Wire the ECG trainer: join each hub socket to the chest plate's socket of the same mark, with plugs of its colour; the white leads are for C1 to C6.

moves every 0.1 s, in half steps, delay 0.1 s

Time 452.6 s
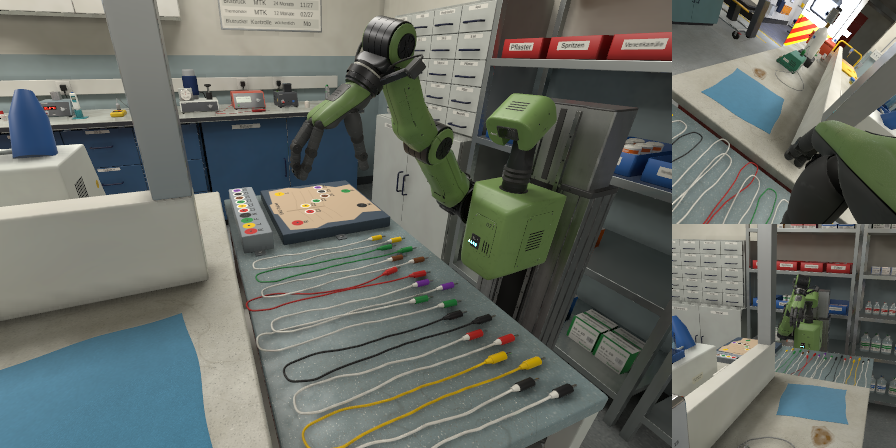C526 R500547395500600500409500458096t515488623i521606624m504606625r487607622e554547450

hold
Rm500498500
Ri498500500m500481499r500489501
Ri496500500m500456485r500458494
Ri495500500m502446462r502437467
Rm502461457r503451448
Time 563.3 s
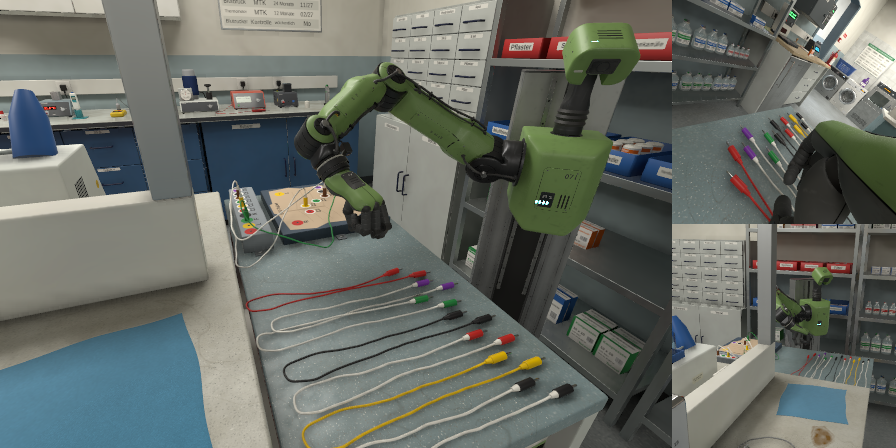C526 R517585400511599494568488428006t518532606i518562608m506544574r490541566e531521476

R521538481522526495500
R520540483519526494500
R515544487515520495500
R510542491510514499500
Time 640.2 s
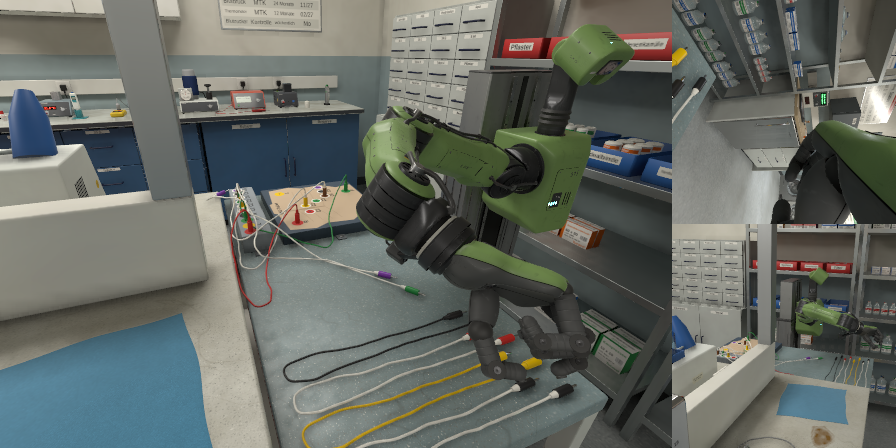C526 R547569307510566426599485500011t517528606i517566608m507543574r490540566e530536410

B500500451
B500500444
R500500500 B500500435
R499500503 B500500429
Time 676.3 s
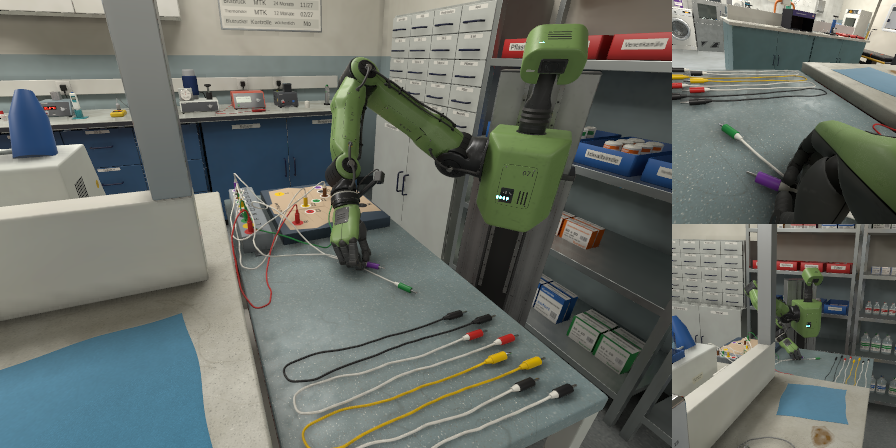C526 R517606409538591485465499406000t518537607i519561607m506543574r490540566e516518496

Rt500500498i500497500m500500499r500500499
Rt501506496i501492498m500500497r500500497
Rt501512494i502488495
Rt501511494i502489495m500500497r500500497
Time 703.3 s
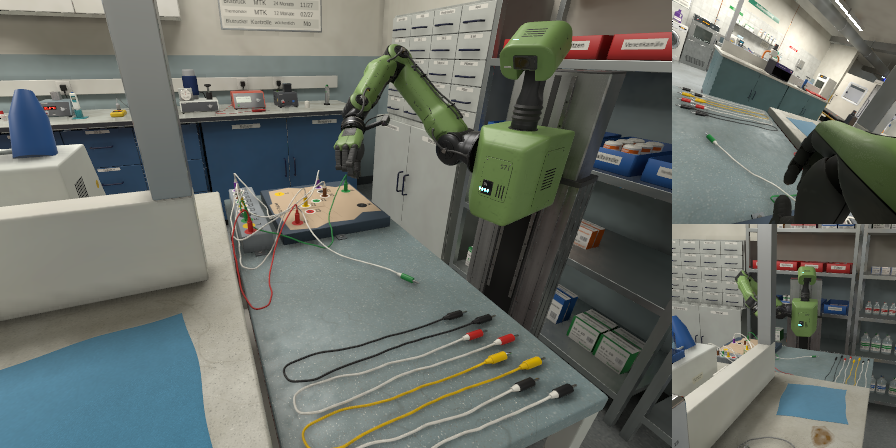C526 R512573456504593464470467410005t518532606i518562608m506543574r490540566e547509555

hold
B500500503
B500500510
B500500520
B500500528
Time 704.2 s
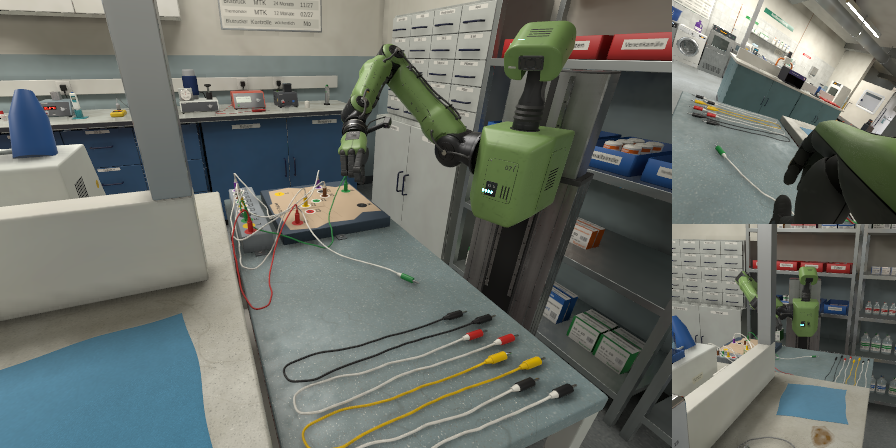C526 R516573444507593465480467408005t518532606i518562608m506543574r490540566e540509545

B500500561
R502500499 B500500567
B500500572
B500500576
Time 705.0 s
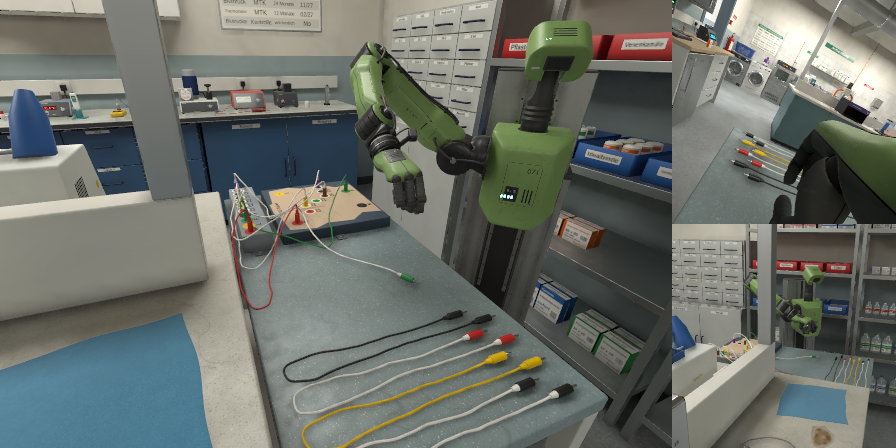C526 R542573401521593471518467407005t518532606i518562608m506543574r490540566e524509504

B500500587
B500500586
B500500585
B500500584
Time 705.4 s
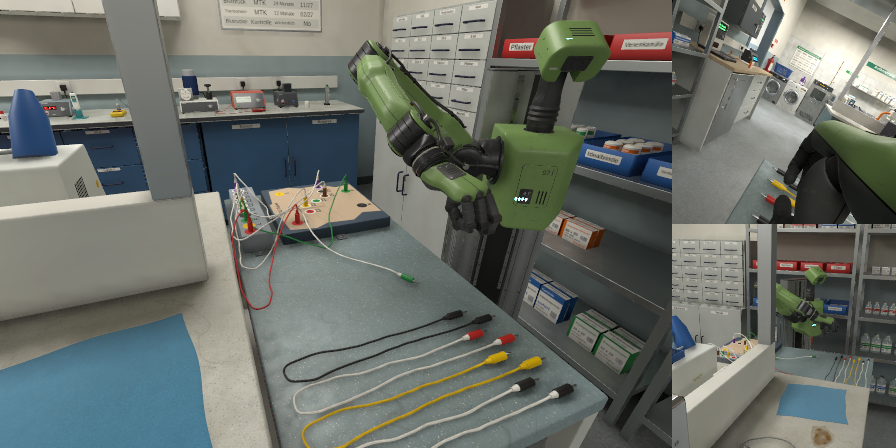C526 R565573381527593477541467415005t518532606i518562608m506543574r490540566e522509476

B500500582
B500500578
B500500574
B500500569
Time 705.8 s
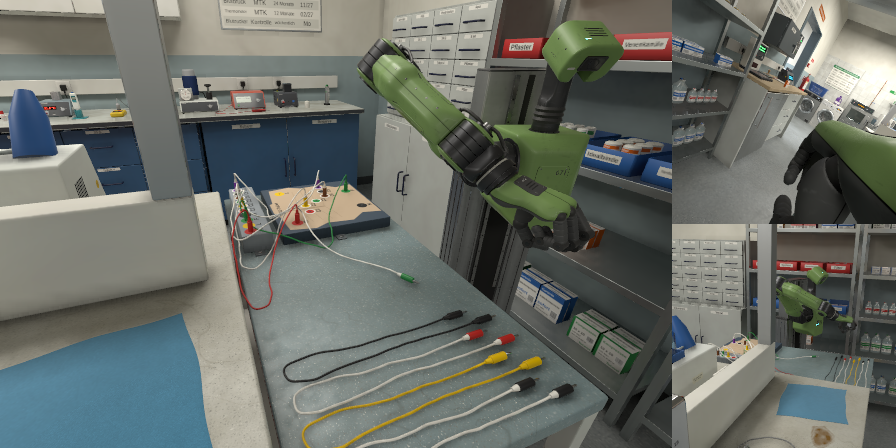C526 R591573368532593484560467427005t518532606i518562608m506543574r490540566e527509450

B500500564
B500500559
B500500553
B500500546
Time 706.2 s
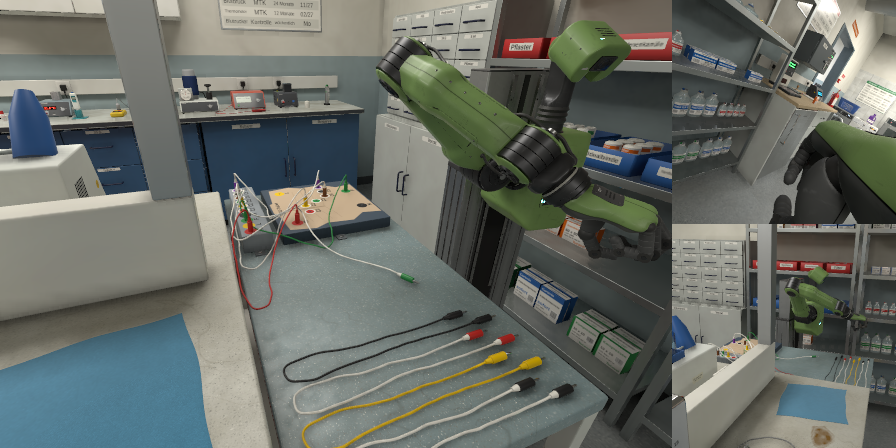C526 R614573363534593491573467440005t518532606i518562608m506543574r490540566e535509431

B500500539
B500500531
B500500523
B500500515
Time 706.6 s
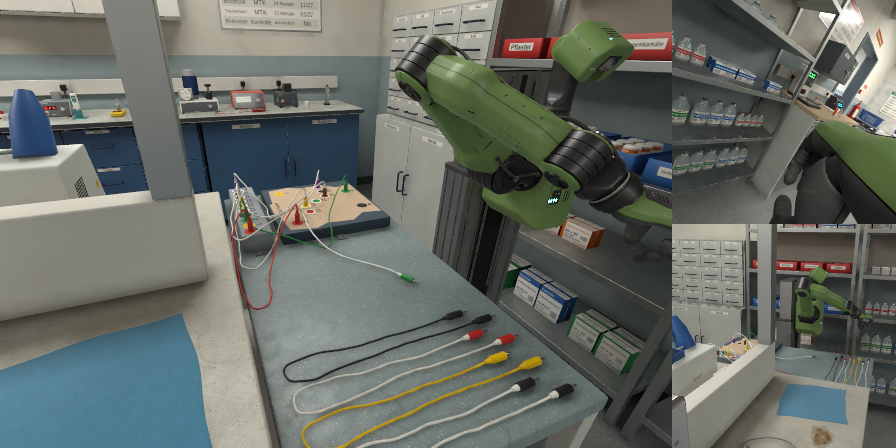C526 R629573362535593495579467449005t518532606i518562608m506543574r490540566e542509420

B500500508
B504500502
B514500500
B527500499
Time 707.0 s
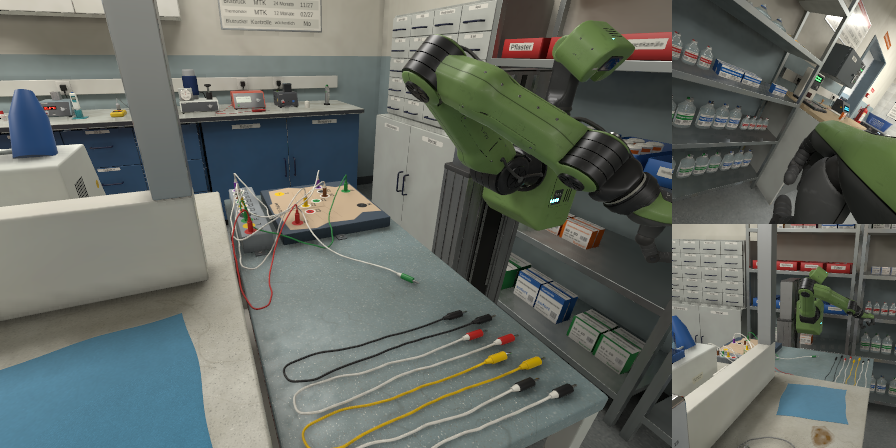C526 R633573361535593496581467451005t518532606i518562608m506543574r490540566e544509417

B539500500
B549500500
B557500500
R501500497 B563500500
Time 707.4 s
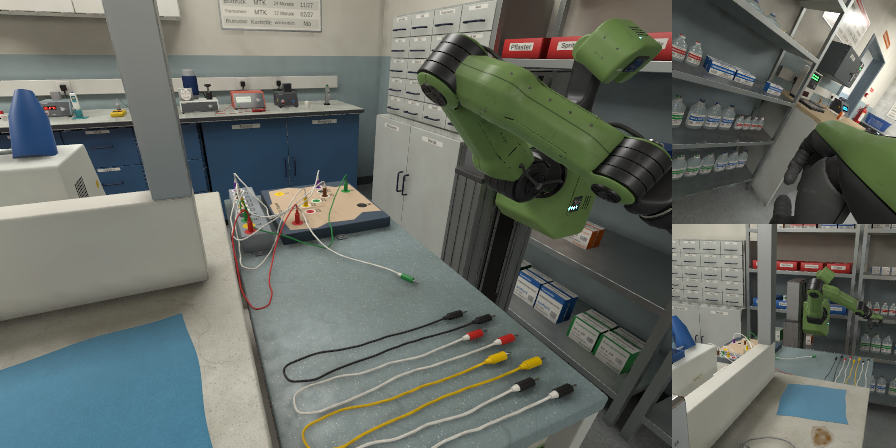C526 R638573348535593496581467451005t518532606i518562608m506543574r490540566e550509403

B566500500
B567500500
B564500500
B559500500
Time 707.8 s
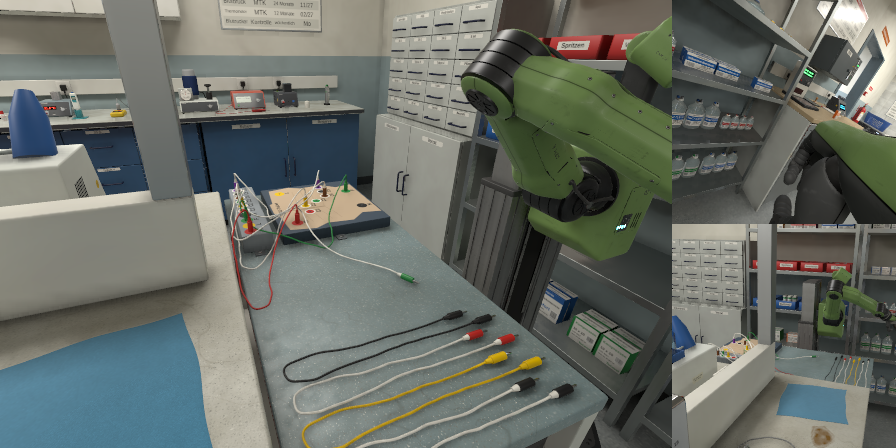C526 R649573322535593496581467451005t518532606i518562608m506543574r490540566e560509378

B552500500
B543500500
B532500500
B519500500
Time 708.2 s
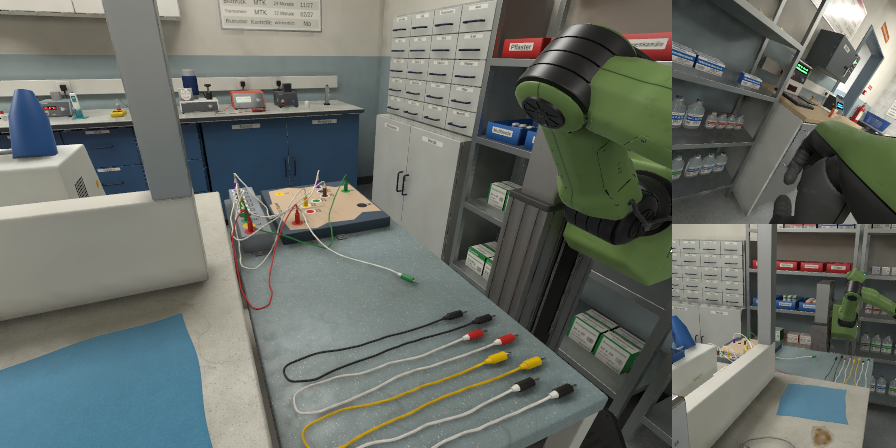C526 R657573301535593496581467451005t518532606i518562608m506543574r490540566e569509357

B507500499
B500500495
B499500488
B500500479
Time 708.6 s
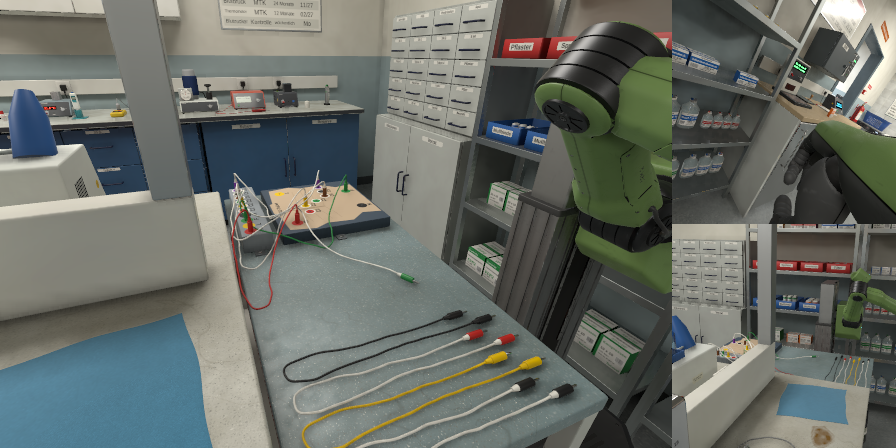C526 R659573297535593496581467451005t518532606i518562608m506543574r490540566e570509353

B500500471
B500500464
R500500500500502500500 B500500458
B500500451
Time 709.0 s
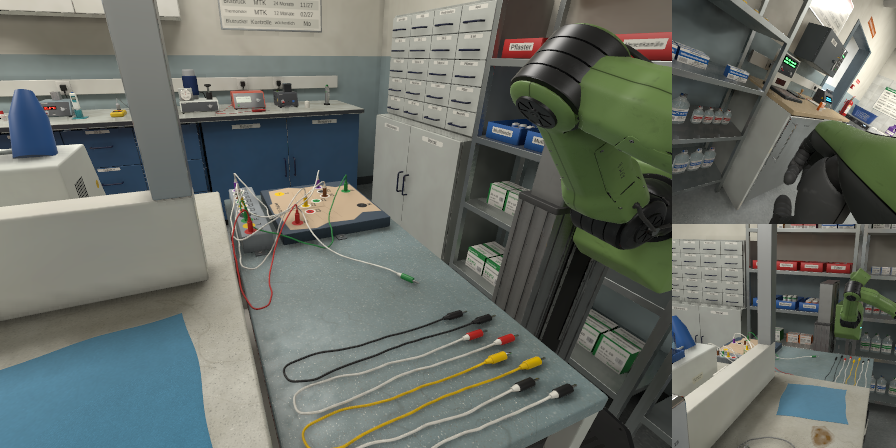C526 R649573297535593493577467445005t518532606i518562608m506543574r490540566e565509360

B500500444
B500500438
B500500433
B500500428
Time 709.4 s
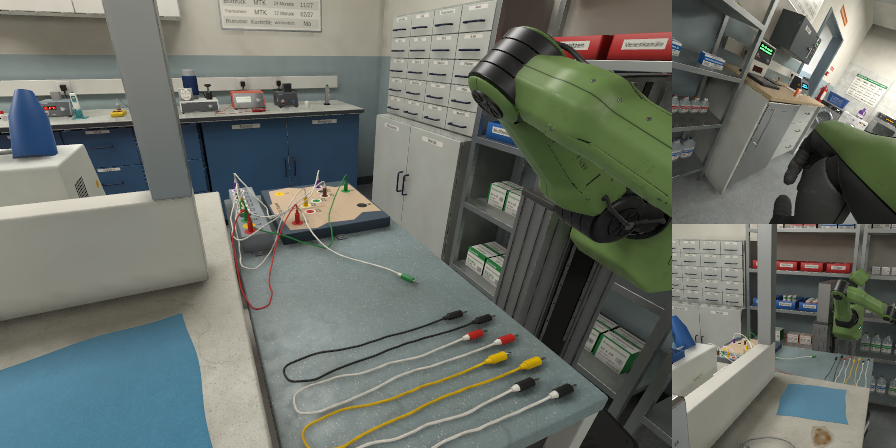C526 R630573300533593487566467433005t518532606i518562608m506543574r490540566e557509375

B500500424
R500498500 B500500421
B500500418
B500500416
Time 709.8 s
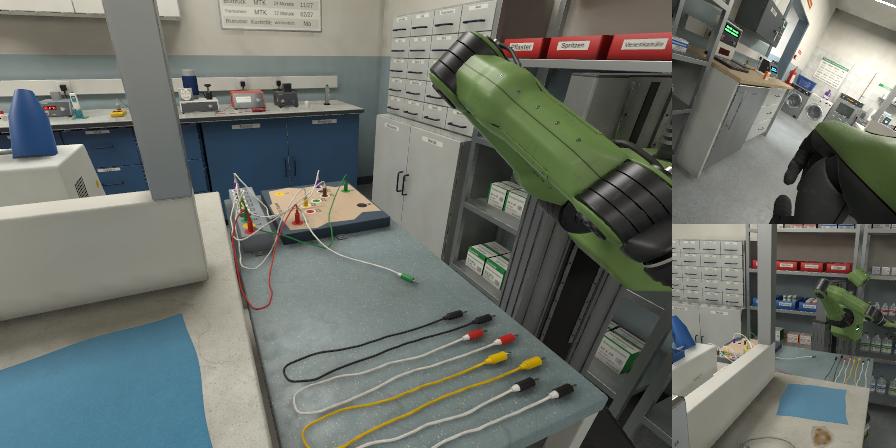C526 R604573309530593480550467420005t518532606i518562608m506543574r490540566e550509398

B500500415
B500500413
B500500413
B500500413
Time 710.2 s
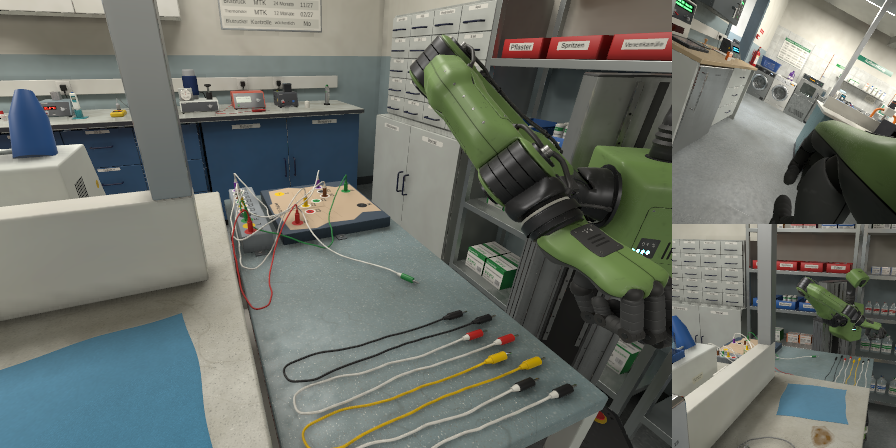C526 R579573326524593474529467410005t518532606i518562608m506543574r490540566e549509426

B500500415
B500500417
B500500421
B500500424
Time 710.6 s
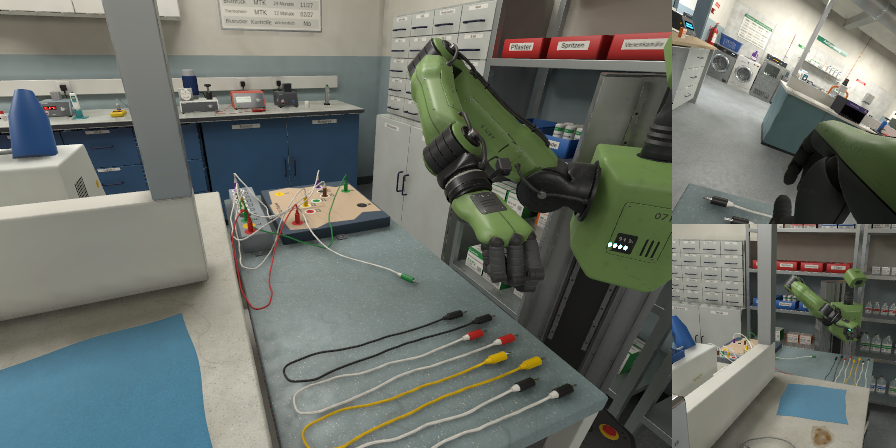C526 R558573348517593468505467406005t518532606i518562608m506543574r490540566e554509453

B500500428
B500500433
B500500439
B500500444
